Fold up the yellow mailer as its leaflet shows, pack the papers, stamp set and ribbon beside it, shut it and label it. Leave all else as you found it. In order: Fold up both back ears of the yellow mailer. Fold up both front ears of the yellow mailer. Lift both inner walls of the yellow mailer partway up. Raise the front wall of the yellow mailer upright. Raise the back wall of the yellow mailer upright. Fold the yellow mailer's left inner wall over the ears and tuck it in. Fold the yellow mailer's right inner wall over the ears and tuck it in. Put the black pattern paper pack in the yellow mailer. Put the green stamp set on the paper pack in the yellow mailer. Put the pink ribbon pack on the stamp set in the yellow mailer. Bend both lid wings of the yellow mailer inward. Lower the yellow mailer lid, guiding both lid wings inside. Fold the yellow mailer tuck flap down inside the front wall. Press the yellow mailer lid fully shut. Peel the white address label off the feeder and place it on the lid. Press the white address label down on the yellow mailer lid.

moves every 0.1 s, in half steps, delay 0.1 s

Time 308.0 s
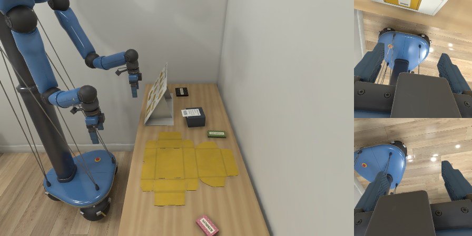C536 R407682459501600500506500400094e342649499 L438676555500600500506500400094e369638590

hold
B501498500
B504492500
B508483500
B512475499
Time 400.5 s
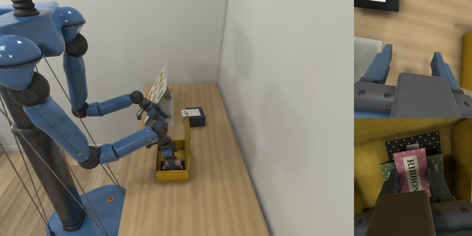C536 R498719450526596501504500400050e411676417 L487705522570572503504500400069e368679512

hold
hold
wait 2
R500494500 L500494500
R500482500e500482500 L500482500e502482500
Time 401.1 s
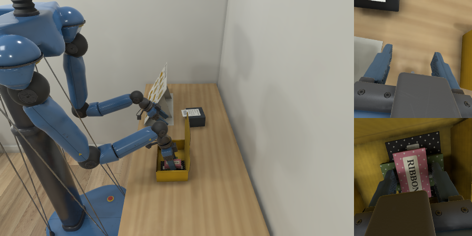C536 R498719450526596502504500400063e411676417 L487705522570572503504500400069e368679512

R500466500e500464500 L500466500e502464500
R500454500e500456500 L500454500e502456500
R498450500e502458502 L498450500e502458500
R498452500e502458502 L498452500e502460500
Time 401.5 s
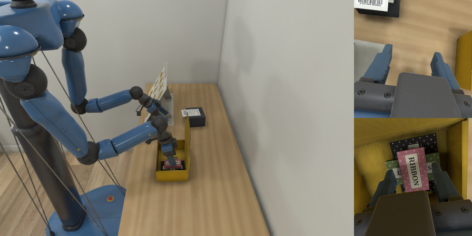C536 R498711450526596502504500400063e411669417 L487697522570572503504500400069e368672512

R500462500e500460500 L500462500e500460500
R500478500e498466500 L502478500e500466500
R500494500 L500494500
hold
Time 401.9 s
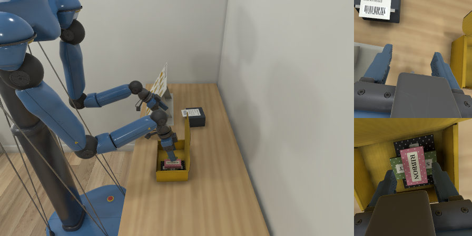C536 R498704450526596502504500400063e411661417 L487690522570572503504500400069e368664512

hold
hold
hold
R502474500506514494500 L508488494490486504496
R502446502512528488500 L516478486480472510500
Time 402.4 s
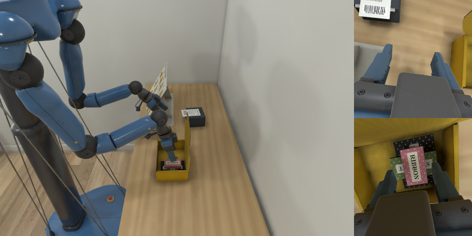C536 R498704450526596502504500400063e411661417 L487690522570572503504500400069e368664512

R502434502518538488500 L520472480474462513500
R504432500522546488500 L522470478470456515500
R504428500526548489500 L524468478468454515496
R504426500528548491496 L526468475468454515500
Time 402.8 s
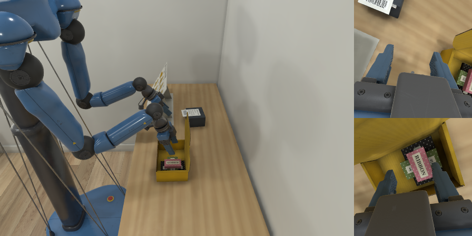C536 R499691450536593505477514404063e408661416 L491685519562579507531484406065e379665514

R504428492530548495500 L526468475468454515496
R504434482530548497500 L524468476466456515500
R503452462530548501500 L523470474466456515496
R503470442532548505496 L525472471468454515500
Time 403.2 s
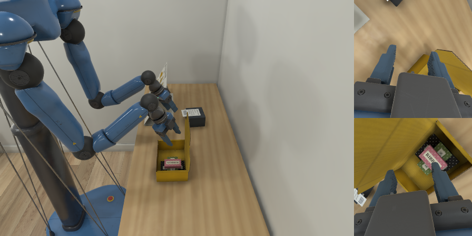C536 R500675449543590511446535424059e409661416 L496678513550587506563468429057e396664513

R503488432530546509500 L529476469468454515496
R505496430530546513496 L531480467468454515500
R513500434528546517500 L533486465468454515495
R523500442526546519496 L533490463468454515500
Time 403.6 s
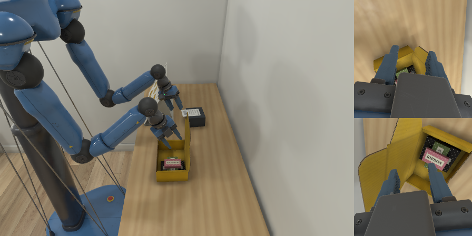C536 R500671435542589517421545459051e409661411 L503673506538592500586464465049e412660512

R539500459524546522500 L533494463468454515500
R554502479524546524497 L535498465468456515500
R558502493520544524500 L535502465468456515500
R554504501518542524500 L533504467470458513500
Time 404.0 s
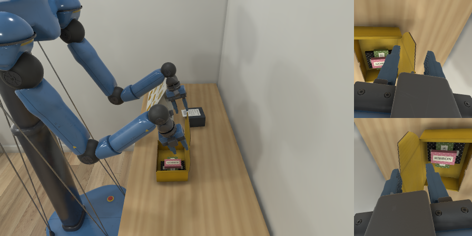C536 R508671425534592521406535498044e420658408 L510671498529595489596471505044e423654510

R544510503512534520500 L527510471476468508500
R532516501508524516500 L520516480484478506500
R516512502504512510500 L510510490492488502500
R504502500 L500502496
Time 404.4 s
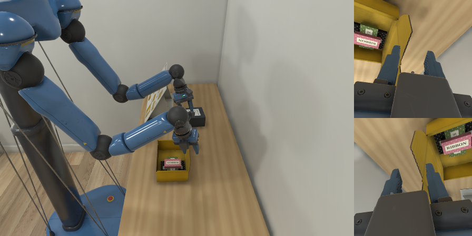C536 R519674425525594524405518526044e432652408 L517674492525594479593483533044e429651510

hold
hold
hold
hold
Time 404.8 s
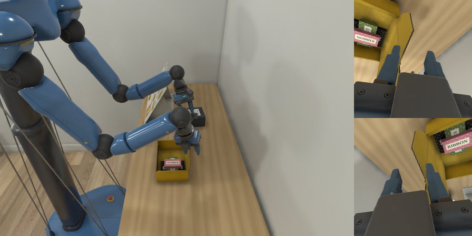C536 R519674425524594524405517527044e433652408 L517674492526594478592483535044e429652510

R494526500500500514486 L496526498500500516486
R488552502499500528500 L490550496499500528500
R490566502499500528500 L488564496499500528500
R490566502500504520500 L488566496498496522500
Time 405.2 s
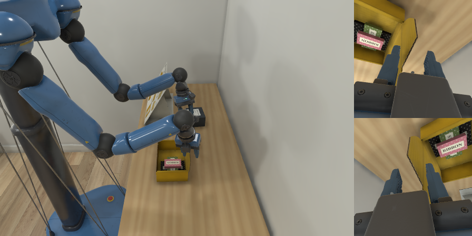C536 R518680426514596523404507527044e435650408 L515680491516596478593493535044e431650510

R486540502500530510500 L486540496498474512500
R480510504498556502477 L482510494502450502477
R474496509498570500500 L478496490504436500500
R474496513498578500500 L476496486502428500500
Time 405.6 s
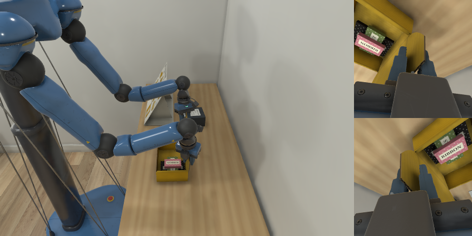C536 R515689426509597521412498547018e432652409 L513689490509597479585503553018e429651509

R480498514496580500500 L480498486502426498500
R486500516498574500500 L488498484502432500500
R494500510500546498497 L496498490500456500497
R498500502500514500539 L500500498500486500539
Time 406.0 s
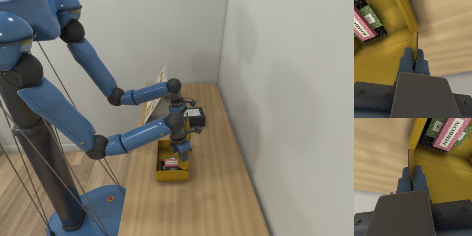C536 R510689429519598511452499588007e424656412 L508689487518598489546501589007e422655507

R502500492500488500500 L502500508500514500500
R504498480502474500500 L502498522498528500500
R495496456502482500500 L491494544498518500500
R483492438500494500500 L477492560500506500500
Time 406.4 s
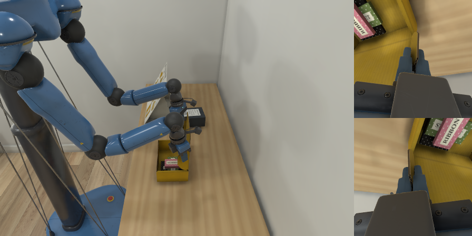C536 R511689428518598512449499586011e424656411 L509689488518598488550501586016e423655507

R475492430 L471492567
R477492432 L473494567
R499496438 L497496560
R521500448 L519500552
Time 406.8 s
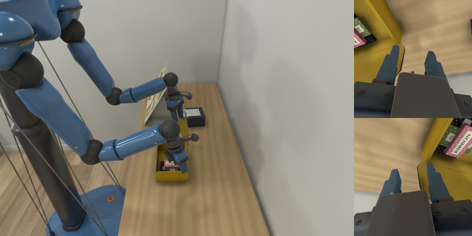C536 R506688414518597513447499585046e421658406 L504687503518598487552501585046e418657513

R521502470 L521502532
R510502490
hold
hold
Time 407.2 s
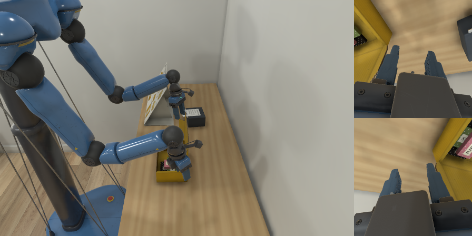C536 R510688406518598513447499585046e423657404 L507688510517598487552502585046e420656515

L498496500
hold
R510500510500498498500 L512500488500500498500
R529500525502498494500 L527502465500500492500
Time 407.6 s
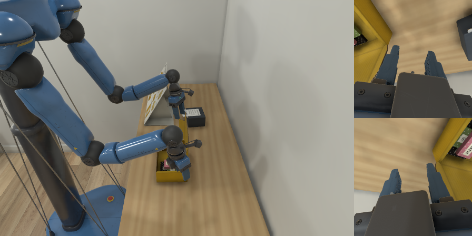C536 R509687406518598512447499585046e423656404 L506687510518598487552501585046e421656515

R523500532502498492504 L521500456500500490504
R492498524 L491500462
R470500523502496494506 L473502471498504494506
R467504527508490490500 L471504471492510490500
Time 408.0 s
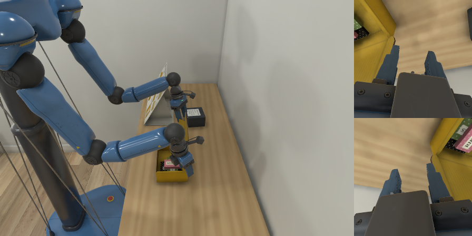C536 R512688412522597513446501584046e423657405 L509688502522597487552499585046e420656512

R479506532512472486500 L481506468490526486500
R497506534512452486500 L497506468488546484500
R509504536514440486500 L509504466486556486500
R513504538516436488500 L513504464486560488500
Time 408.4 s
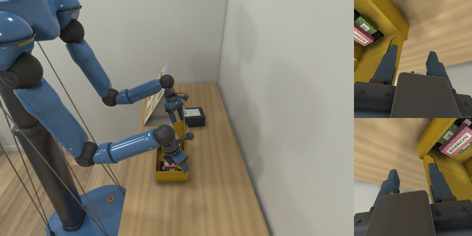C536 R508689418527593525429501571052e417659405 L505689495528593476569499573052e413659513

R511504538518436492500 L511502464484560488500
R509502538520436492500 L511502462482560490500
R507502538522436494497 L509502464478558492497
R507502538524438496500 L509502464476556494500
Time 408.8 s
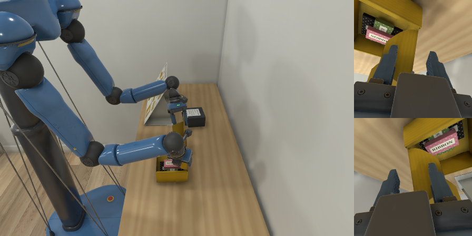C536 R510689427516586548404501529052e423657404 L508689487518587453594499535052e419657514

R509502534528452497482 L511502470472544495482
R510502524532478499500 L514502480468522495500
R512502514530496501480 L514502488470504497478
R510500508520500500500 L512500494480498498500
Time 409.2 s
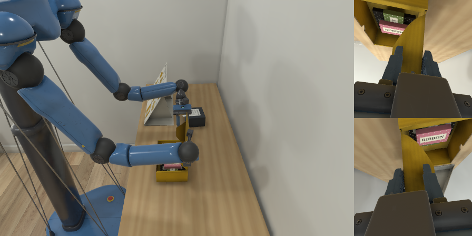C536 R512690434498574568400502495035e434651401 L510690481504574432600498504035e428652516

R506498504510500500477 L508500496490498500477
R504498504
L500500498500500500500
hold
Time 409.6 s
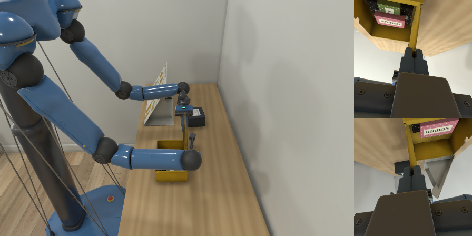C536 R514690434497567575400502495005e436649400 L512690480504566425600498504005e430651518

hold
hold
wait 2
R484502500502502478500 L486502498502498478500
R470506499501502458500 L472506499503498458500
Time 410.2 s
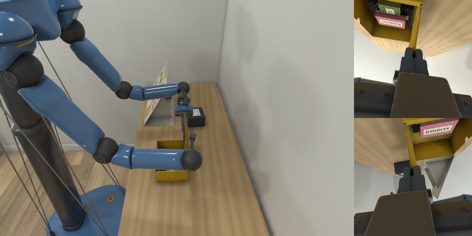C536 R514690435498567575400504494004e437649400 L512690480505566425600496503005e430651518

R462508499503502452500 L462508499503496452500
R464510499503502450500 L464510499503496452500
R468514499503502452500 L468514499503498452500
R470518499503502452500 L472518499503498452500
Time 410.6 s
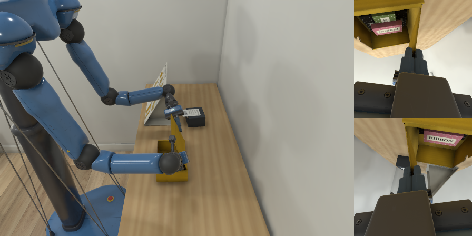C536 R506692434522561576409540495004e417659401 L504691480529561427592460503005e410660516

R472520499503502450500 L474520499501498452500
R472522499503502452500 L474522499501498452500
R474524499503502452500 L476524498501498452500
R478524498503502456512 L478524498501498456500
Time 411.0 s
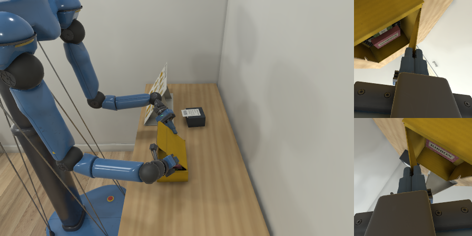C536 R501696434543548577430571496004e399664404 L499696480550547427570429502005e392664515

R488516500503502472500 L488514498499498472500
R496506500
L502502498
R500498498500502500500
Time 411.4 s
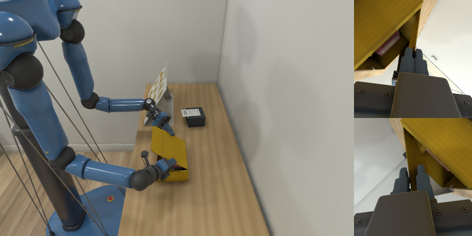C536 R498699434551538577443582497017e391665405 L496698480558539428557418502005e384665514

R496492484492512500500
R489486470484522500500
R487484462482526500500
R487478464482526500534
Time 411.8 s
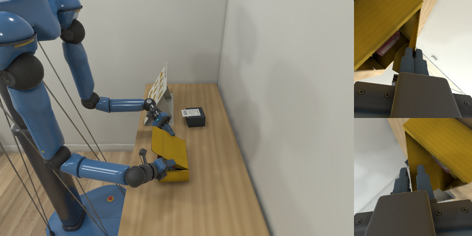C536 R497697429559544567442582497016e385665406 L496699480558538428557418502004e384665514

R494444478488520504500
R498410494496514512500
R496402510498512520500
R493410530498512524500
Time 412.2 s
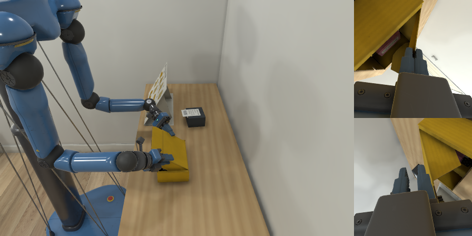C536 R495683425565553555437578500026e379664407 L496699479558539428557418502004e384665514

R485442562500514524500
R478478590501514526500
R474496605501514526500
R474500607500514524500
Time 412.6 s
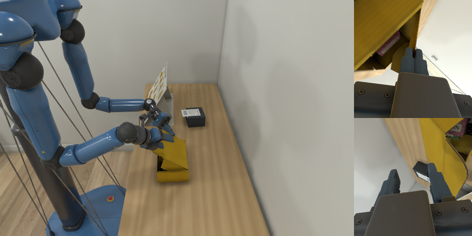C536 R492672441559565548424564507051e383665406 L496699479558539428557418502005e384665514

R474502603500514524500
R476502594500514524500
R480504580500512520500
R483502562500508516500
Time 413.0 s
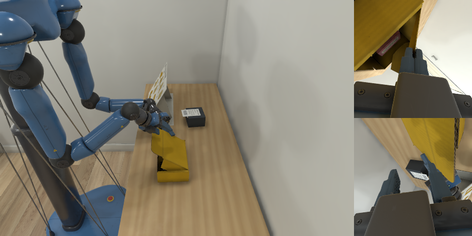C536 R486673463552575542415550515051e390665408 L496699479558538428557418502005e384665514

R491500536
hold
R500502500500500502500
hold
